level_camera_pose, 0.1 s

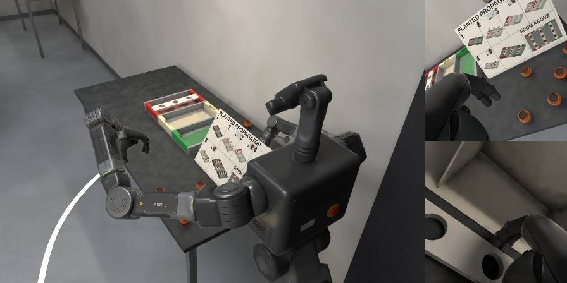R 232 1135 1381, 0 100 1, -85 0 -52, 49, tips 15 15 124, 23 79 126, 6 79 125, -10 41 57, -21 40 52. L -283 824 1051, 0 100 -1, -71 0 -70, 72, tips 15 -3 124, 24 -90 126, 6 -90 125, -10 -40 66, -21 -39 60. Base. Camera 1157, 0 59 81, 100 -1 0
R558784595500600501415500448049t500500500i500500500m500500500r500500500l500500500 L429706513500600499429500430072t500500500i500500500m500500500r500500500l500500500 B500500500

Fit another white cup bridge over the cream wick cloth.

R558781595500600501415500448034t501522496i499489499m499489498r500501499 L429706513500600500429500430072i500499500m500499500
